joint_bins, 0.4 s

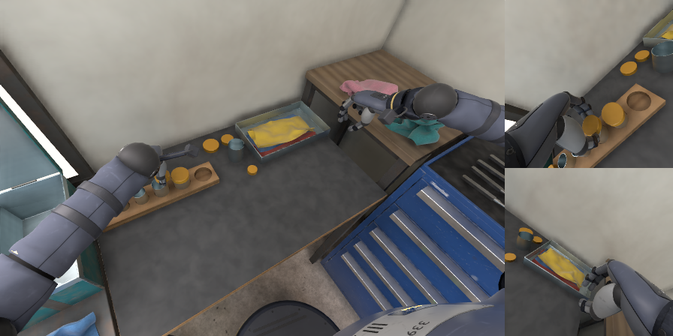R joints 75 67 -73 119 52 -59 48, 559 -252 213, 21 4 -98, 96 19 21, 23, tips 15 28 125, 24 66 126, 6 65 125, -10 40 66, -21 39 60. L joints 67 57 -76 101 48 -62 53, 602 283 103, 1 -1 -100, -100 -4 -1, 33, tips 15 -23 124, 24 -71 125, 6 -72 125, -10 -42 56, -22 -41 51. Torso joints 687. Base. Camera 170 213 665, 55 -26 -80, -33 -94 8

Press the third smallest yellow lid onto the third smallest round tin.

128 128 128 128 128 128 128 60 128 128 128 128 128 128 128 128 128 128 128 128 128 128 128 119 151 131 123 142 151 103 48 128 128 128 128 128 128 128 128 128 128 128 128 128 128 128 128 128 128 128
